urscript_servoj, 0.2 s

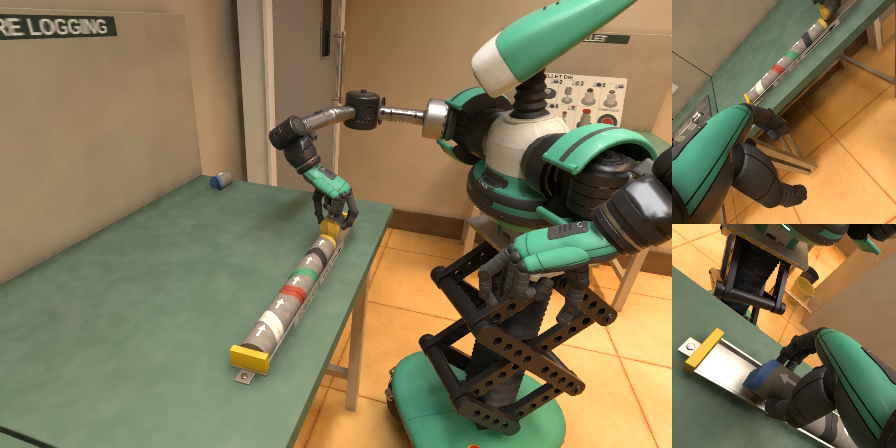R joints 105 29 -92 80 130 -96 -98, 468 -64 62, 0 0 -100, -88 48 0, 41, tips 15 18 124, 24 74 125, 6 74 126, -10 42 56, -22 42 51. L joints 92 125 -62 126 128 -72 -36, 319 400 162, -1 0 -100, -77 63 0, 68, tips 15 -5 125, 24 -88 126, 6 -89 125, -10 -40 66, -22 -39 59. Torso joints 180. Base. Camera 662 750 478, -21 -87 -45, -98 22 4
servoj([1.8354, 0.5123, -1.6068, 1.4030, 2.2624, -1.6771, -1.7148]) # right
rq_move(146) # right
set_thumb([0.015, 0.018, 0.124]) # right
set_index([0.024, 0.074, 0.125]) # right
set_middle([0.006, 0.074, 0.126]) # right
set_ring([-0.010, 0.042, 0.056]) # right
set_little([-0.022, 0.042, 0.051]) # right
servoj([1.5996, 2.1777, -1.0838, 2.2016, 2.2319, -1.2530, -0.6262]) # left
rq_move(75) # left
set_thumb([0.015, -0.005, 0.125]) # left
set_index([0.024, -0.088, 0.126]) # left
set_middle([0.006, -0.089, 0.125]) # left
set_ring([-0.010, -0.040, 0.066]) # left
set_little([-0.022, -0.039, 0.059]) # left
set_torso([0.180])
set_base([0.000, 0.000, 0.0000])

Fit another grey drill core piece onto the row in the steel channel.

servoj([1.8111, 0.5125, -1.6111, 1.4040, 2.2434, -1.6626, -1.7297]) # right
rq_move(185) # right
set_thumb([0.017, 0.047, 0.117]) # right
set_index([0.023, 0.060, 0.122]) # right
set_middle([0.005, 0.059, 0.121]) # right
set_little([-0.021, 0.041, 0.051]) # right
servoj([1.6001, 2.1788, -1.0843, 2.2021, 2.2323, -1.2531, -0.6268]) # left
rq_move(74) # left
set_thumb([0.015, -0.005, 0.124]) # left
set_middle([0.006, -0.088, 0.125]) # left
set_little([-0.021, -0.039, 0.059]) # left
set_base([0.000, 0.000, 0.0001])
